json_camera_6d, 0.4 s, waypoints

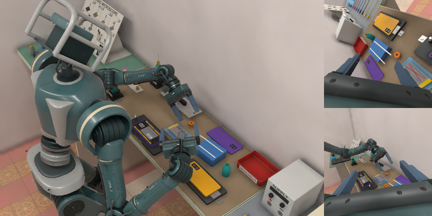R 61 79 1357, 1 -58 81, 98 -15 -12, 110. L 113 26 1613, 46 88 -9, -63 40 66, 90. Base. Camera 1203, 0 -77 -64
{"right": {"position": [0.061, 0.079, 1.357], "rotation": [-0.197, -0.797, -0.571, 0.980, -0.155, -0.123], "gripper": 0.110}, "left": {"position": [0.113, 0.026, 1.613], "rotation": [-0.624, 0.247, -0.742, -0.631, 0.401, 0.664], "gripper": 0.090}, "base": [0.000, 0.000, 0.000]}

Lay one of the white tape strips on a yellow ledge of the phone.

{"right": {"position": [0.062, 0.079, 1.356], "rotation": [-0.197, -0.797, -0.571, 0.980, -0.154, -0.122], "gripper": 0.110}, "left": {"position": [0.153, 0.024, 1.615], "rotation": [-0.759, 0.413, -0.503, -0.423, 0.275, 0.863], "gripper": 0.090}, "base": [0.000, 0.000, 0.000]}
